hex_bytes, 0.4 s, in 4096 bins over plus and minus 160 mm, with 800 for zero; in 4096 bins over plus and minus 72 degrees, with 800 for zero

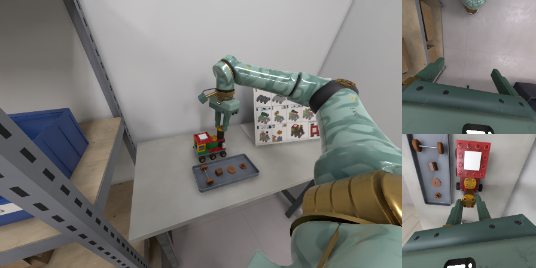R 83 297 462, 1 100 0, -59 1 81, 31. L -402 280 -333, 1 100 0, 20 0 -98, 110. Base. Head -42 36. Camera 432, 0 59 81, 100 0 0

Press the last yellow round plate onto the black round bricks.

7D8806851800800800FF2800800800800800800000800800800800800
